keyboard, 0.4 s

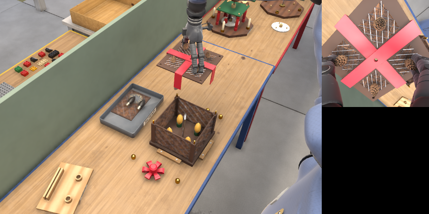R 155 853 1147, 0 100 1, 24 1 -97, 152, tips 0 -100 171, 15 97 174, -15 99 173. Base. Camera 1161, 2 72 70, 100 -2 0

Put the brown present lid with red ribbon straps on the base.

> a11 s84 e1
